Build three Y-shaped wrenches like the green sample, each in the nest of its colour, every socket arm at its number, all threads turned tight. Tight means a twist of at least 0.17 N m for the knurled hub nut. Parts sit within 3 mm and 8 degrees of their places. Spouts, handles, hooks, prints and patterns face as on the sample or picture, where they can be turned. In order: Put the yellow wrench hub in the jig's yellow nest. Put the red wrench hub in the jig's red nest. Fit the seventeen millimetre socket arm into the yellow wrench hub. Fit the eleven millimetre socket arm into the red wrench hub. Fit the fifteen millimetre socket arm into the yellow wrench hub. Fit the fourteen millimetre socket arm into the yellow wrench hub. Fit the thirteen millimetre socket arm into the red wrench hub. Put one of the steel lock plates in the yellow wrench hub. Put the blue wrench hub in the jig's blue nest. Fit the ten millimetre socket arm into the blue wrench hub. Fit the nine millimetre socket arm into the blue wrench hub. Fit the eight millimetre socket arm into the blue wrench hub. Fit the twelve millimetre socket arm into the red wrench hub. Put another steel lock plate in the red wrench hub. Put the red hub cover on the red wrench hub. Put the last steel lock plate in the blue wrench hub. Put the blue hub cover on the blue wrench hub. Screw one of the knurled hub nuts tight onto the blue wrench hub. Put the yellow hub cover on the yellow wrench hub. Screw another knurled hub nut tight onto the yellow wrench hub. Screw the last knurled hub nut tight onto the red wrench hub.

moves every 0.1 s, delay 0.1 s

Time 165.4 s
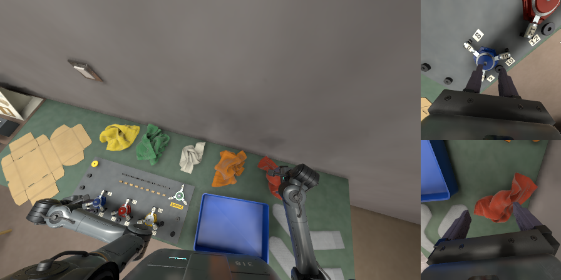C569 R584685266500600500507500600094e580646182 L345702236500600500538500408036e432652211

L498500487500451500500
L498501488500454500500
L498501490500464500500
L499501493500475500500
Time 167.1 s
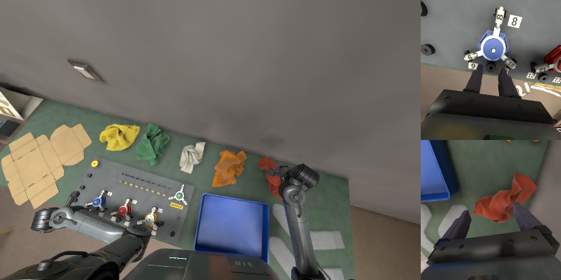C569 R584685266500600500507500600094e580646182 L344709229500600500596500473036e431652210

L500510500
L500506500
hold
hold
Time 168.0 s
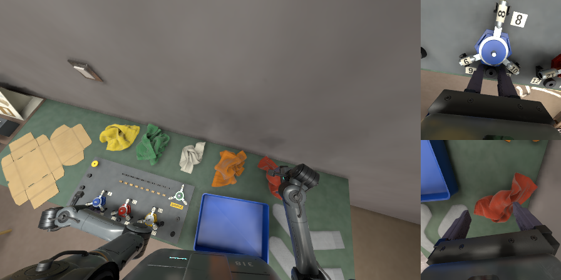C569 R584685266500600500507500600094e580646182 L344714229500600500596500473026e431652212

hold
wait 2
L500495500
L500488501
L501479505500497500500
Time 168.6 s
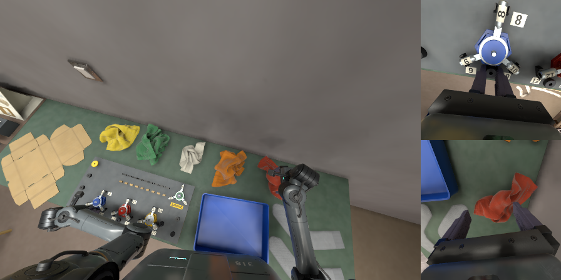C569 R584685266500600500507500600094e580646182 L344713229500600500596500473023e431652212

L502473510500493500500
L503477519500488500500
L504484526500484500500
L504493523500486500500
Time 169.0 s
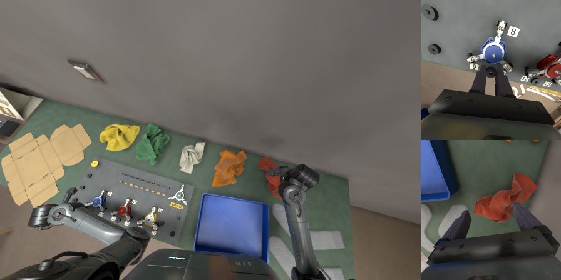C569 R584685266500600500507500600094e580646182 L344703234500600500599500483023e430651208

L503500515500491499500
L502505507500496500500
L500506502
L500504500
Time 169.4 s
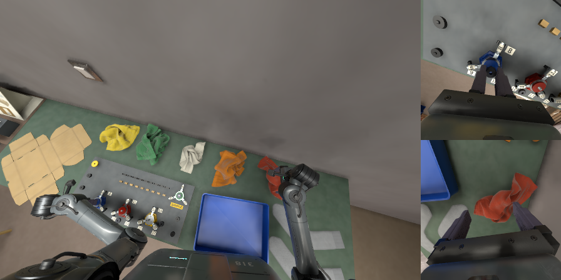C569 R584685266500600500507500600094e580646182 L346702241500600500600500498023e428651208

L500501500
hold
L500500500
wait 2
L500502500
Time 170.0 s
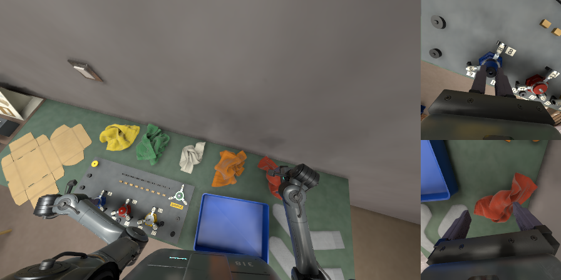C569 R584685266500600500507500600094e580646182 L346703241500600500600500498023e428651208

L500503500
L500504500
L500505500
L500504500
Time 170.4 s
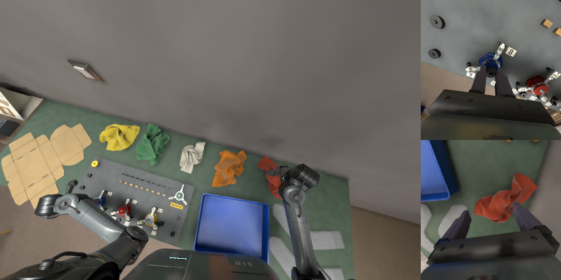C569 R584685266500600500507500600094e580646182 L346704241500600500600500498023e428651209

L500502500
hold
hold
hold
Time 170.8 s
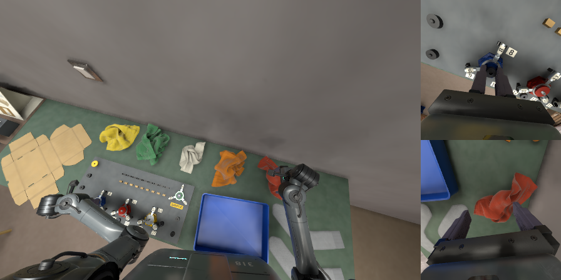C569 R584685266500600500507500600094e580646182 L346706241500600500600500498023e428651209

hold
hold
L499499500
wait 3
L499499500500516500500
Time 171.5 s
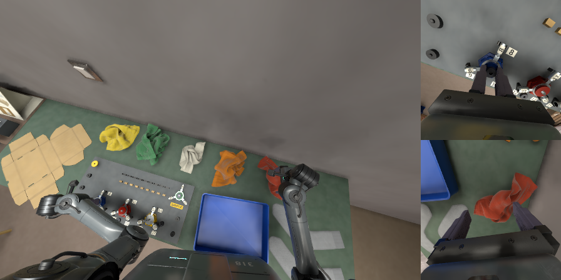C569 R584685266500600500507500600094e580646182 L346706241500600500600500498023e428651209

L499499500500533500500
L499500500500543500500
L500500500500549500500
L500499500500552500500
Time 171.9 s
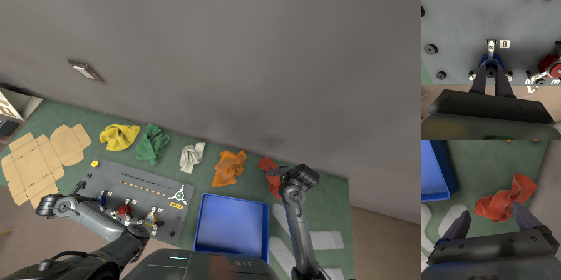C569 R584685266500600500507500600094e580646182 L346706241500600500580500440023e430651210

L500499500500553500500
L499500500500552500500
L499500500500552500500
L499499500500553500500
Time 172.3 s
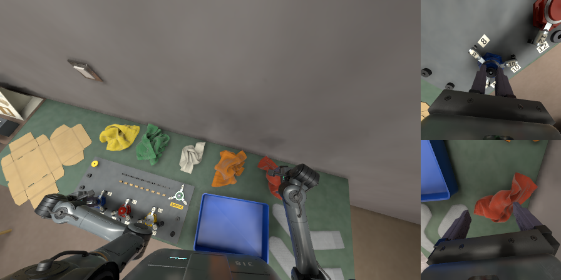C569 R584685266500600500507500600094e580646182 L346706241500600500521500402023e431652212

L499499500500553500500
L499500500500552500500
L499500500500552500500
L499499500500552500500
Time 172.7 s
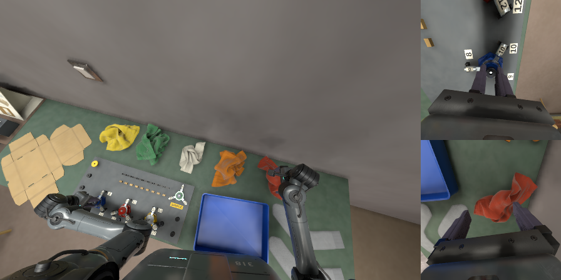C569 R584685266500600500507500600094e579646182 L346706241500600500443500418023e431651214

L499499500500553501500
L499499500500553501500
L499499500500552500500e490498510
L499500500500553500500
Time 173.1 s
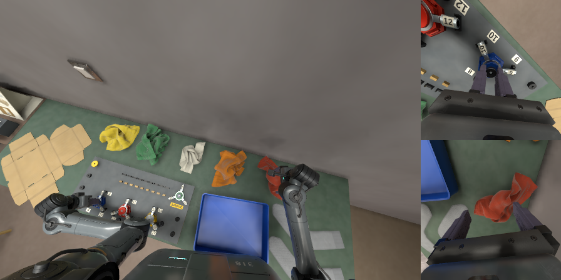C569 R584685266500600500507500600094e579646182 L346706241500600500400500495023e428651218

L499500500500553500500
L499499500500552500500
L499500500500552500500
L499500500500553500500e495499503
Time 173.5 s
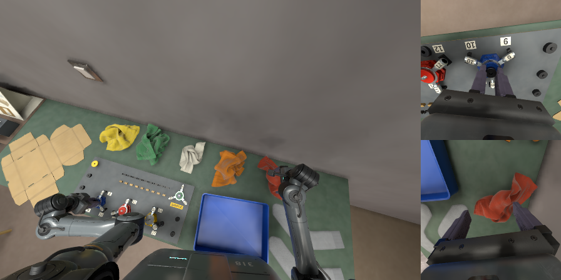C569 R584685266500600500507500600094e579647182 L346706241500600500421500562023e425650221

L499500500500553500500e500500500
L499500500500552501500e501501498
L499500500500552501500e501501499
L499500501500553500500e500500500
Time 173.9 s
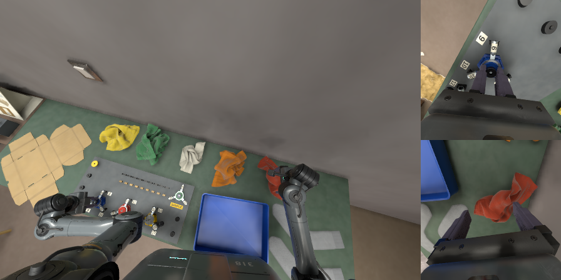C569 R584685266500600500507500600094e579646182 L345706241500600500491500600023e424650222

L499500501500551500500e499499500
L499500501501542500500e500499500
L499500501501532500510
L499500501500517501508
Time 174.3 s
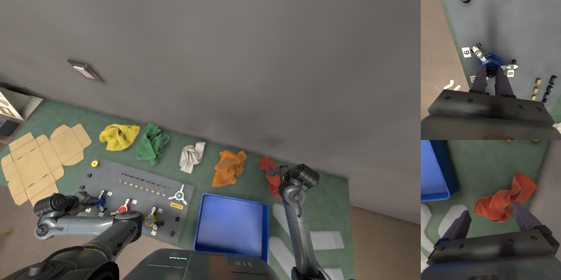C569 R584685266500600500507500600094e579646182 L345706241501600500562499578023e423650223

L499500501500505501500
hold
hold
hold
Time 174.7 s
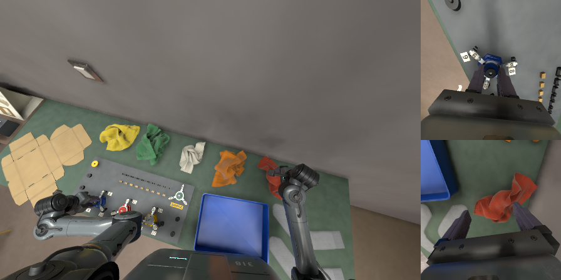C569 R584685266500600500507500600094e580646182 L345706241500600500566500575031e423650222

L501500499
hold
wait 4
L501501500
hold
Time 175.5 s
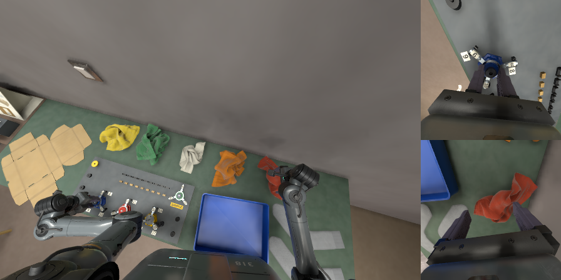C569 R584685266500600500507500600094e580646182 L345706241500600500565500576031e423650222

hold
hold
L500500500500484500500
L500500500500467500500
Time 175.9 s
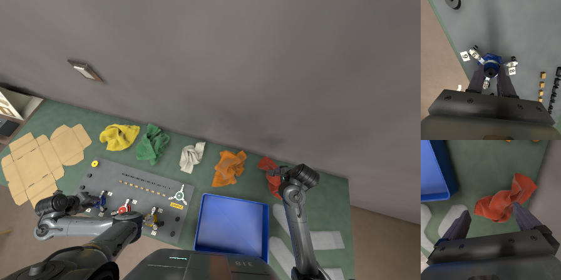C569 R584685266500600500507500600094e580646182 L346706241500600500558500582031e424650222

L500500499500457500500
L500499500500450500500
L500500501500447500500
L500500500500447500500
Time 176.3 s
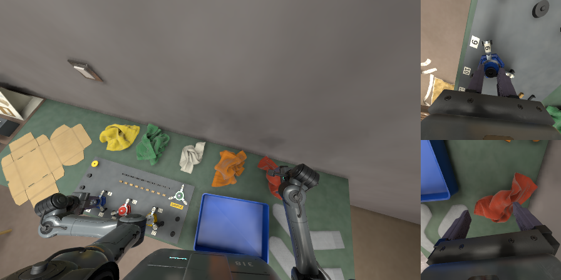C569 R584685266500600500507500600094e580646182 L346706241500600500498500600031e427651220

L500500499500447500500
L500500500500447500500
L500500500500448501500
L500500500500448501500
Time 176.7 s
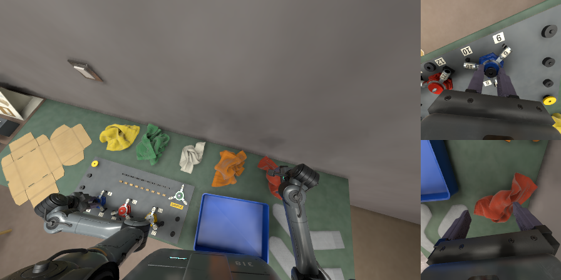C569 R584685266500600500507500600094e580646182 L346706241500600500425500566031e430651217

L500500500500447500500
L500500500500447500500
L500500500500448500500
L500500500500447500500
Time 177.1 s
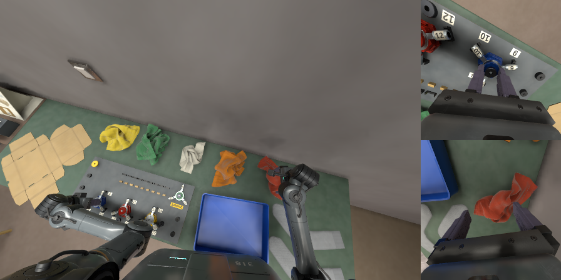C569 R584685266500600500507500600094e580646182 L346706241500600500400500491031e432652214

L500500500500447500500
L500500500500447500500
L500500500500447500500
L500500500500448500500
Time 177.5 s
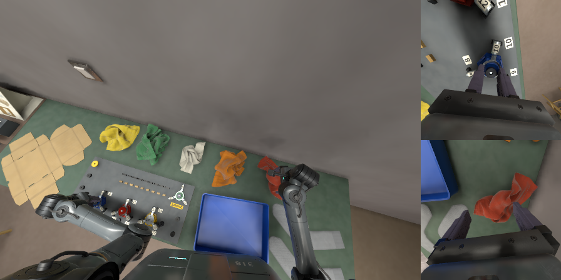C569 R584685266500600500507500600094e580646182 L346706241500600500439500421031e431652211

L500500500500448500500
L500500500500447500500
L499500500500447500500
L500500500500447500500
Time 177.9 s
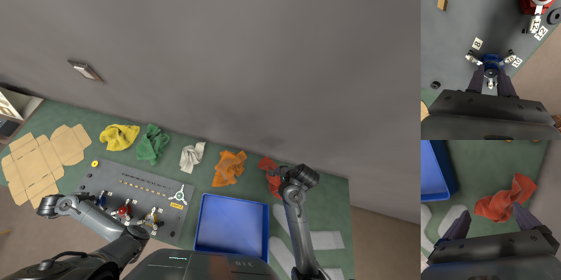C569 R584685266500600500507500600094e580646182 L346706241500600500516500401031e429651210

L500500500500447500500
L500500500500449500500
L500500500500458500500
L500500500500469500469
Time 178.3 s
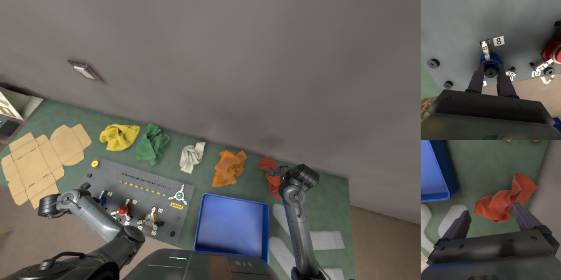C569 R584685266500600500507500600094e580646182 L346706241500600500581500442031e425651209

L500500500500483500500
hold
hold
hold
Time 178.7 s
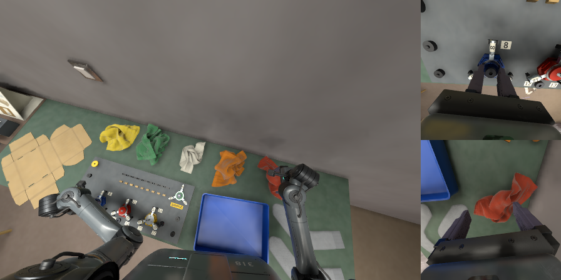C569 R584685266500600500507500600094e580646182 L346706241500600500592500461028e423651209

hold
hold
hold
L500500500500516500500
L500500500500533500500
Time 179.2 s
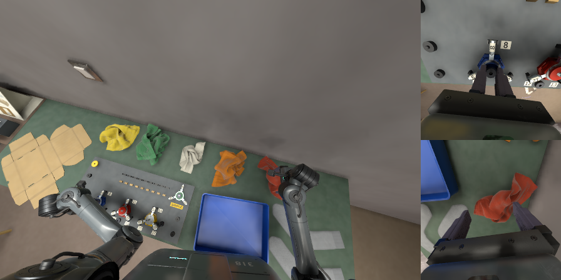C569 R584685266500600500507500600094e580646182 L346706241500600500588500452023e424651209

L500500500500544500500
L500500500500550500500
L500500500500552500500
L500500500500553500500
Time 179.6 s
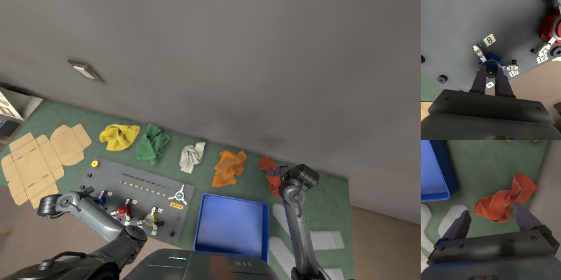C569 R584685266500600500507500600094e580646182 L346706241500600500542500409023e427651209

L500500500500553500500
L500500500500553500500
L500500500500553500500
L499500500500553500500
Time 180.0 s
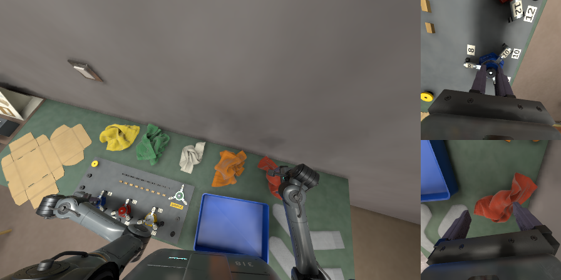C569 R584685266500600500507500600094e580646182 L346706241500600500462500408023e431651211

L499500500500554500500
L500500500500553500500
L500500500500553501500
L500500500500553500500
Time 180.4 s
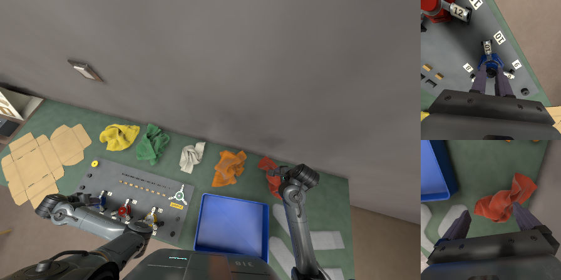C569 R584685266500600500507500600094e580646182 L346706241500600500406500466023e432652213

L499500500499553500500
L499500500500554500500
L499500500500553500500
L499500500500553501500
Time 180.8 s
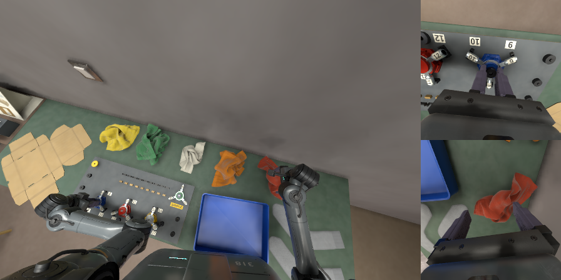C569 R584685266500600500507500600094e579646182 L346706241500600500416500555023e430651216

L499500500500553501500
L499500500500553500500
L499500500500553500500
L499500500500553501500
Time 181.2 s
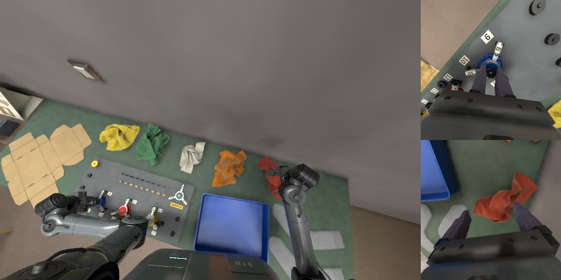C569 R584685266500600500507500600094e579646182 L346706241500600500483500599023e427651219

L500500500500553500500
L500500500500551500500
L499500500500543500500
L499500500500532500510
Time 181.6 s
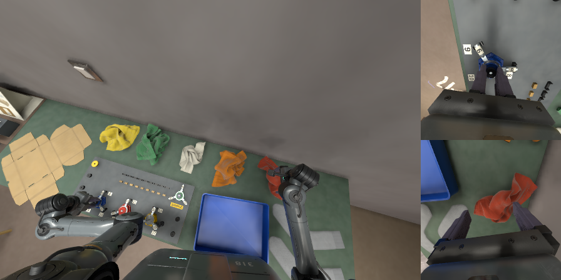C569 R584685266500600500507500600094e580646182 L346706241500600500550500587023e424650222

L499500500500517500508
L499500500501505500500
hold
hold
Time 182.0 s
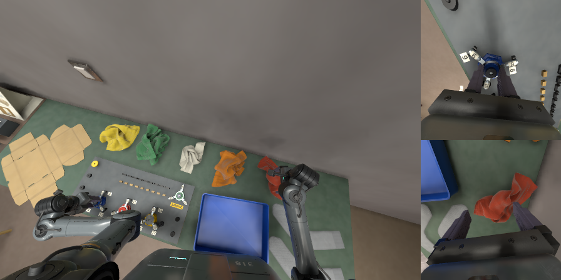C569 R584685266500600500507500600094e579646182 L345706241500600501568499573032e422649223

hold
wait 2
L500500500500483500500
L500500500500465500500
L500500499499453500500
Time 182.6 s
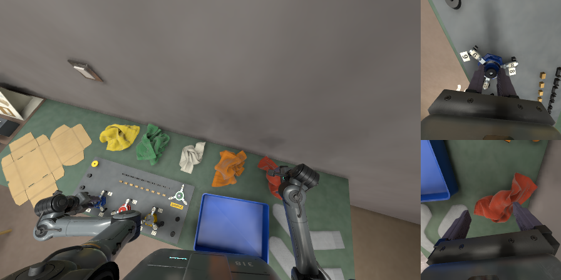C569 R584685266500600500507500600094e580646182 L345706241500600501560499580031e423650223

L500500499499447500500
L500500500500444500500
L500500500500443501500
L500500500500443501500
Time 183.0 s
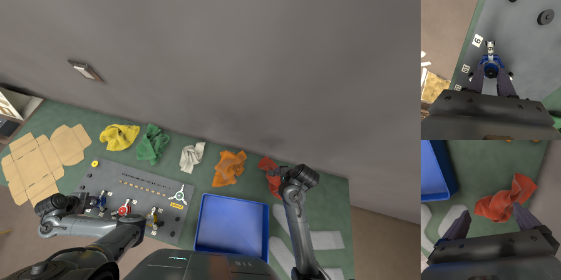C569 R584685266500600500507500600094e580646182 L345706241500600500485500599031e427651219

L500500500500444500500
L500500500500444500500
L500500500500443500500
L500500500500443500500
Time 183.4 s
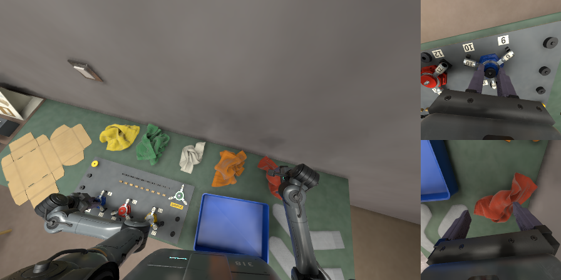C569 R584685266500600500507500600094e580646182 L345706241500600500414500552031e430651216

L500500500500444500500
L500500500500444500500
L500500500500443500500
L500500500500443500500
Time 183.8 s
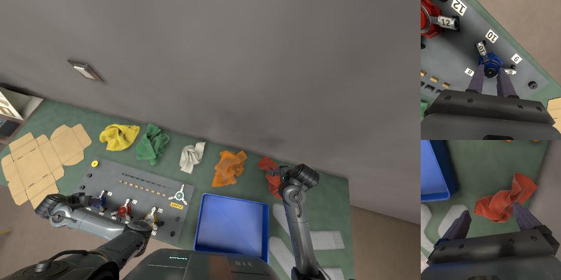C569 R584685266500600500507500600094e580646182 L345706241500600500410500457031e432652212

L500500500500444500500
L500500500500444500500
L500500500500443500500
L500500500500443500500
